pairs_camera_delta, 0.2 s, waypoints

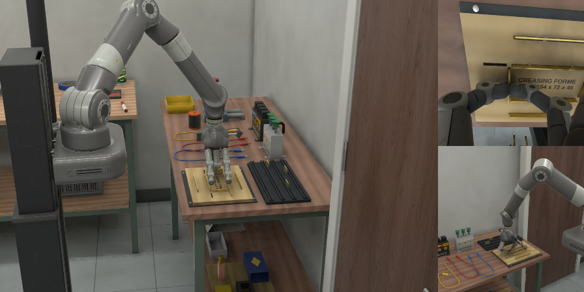R -16 91 2141, 0 94 34, 16 34 -93, 0, tips 0 -14 157, 30 126 156, 0 5 159, -30 126 156. Base. Camera 911, 1 -93 -38

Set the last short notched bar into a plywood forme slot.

position x=+0 y=+6 z=+2 thumb thumb_x=+0 thumb_y=+13 thumb_z=-8 index index_x=+0 index_y=+0 index_z=+0 middle middle_x=+0 middle_y=-21 middle_z=-15 ring ring_x=+0 ring_y=+1 ring_z=-1 | base forward=+0 left=+0 turn_left=+0.0
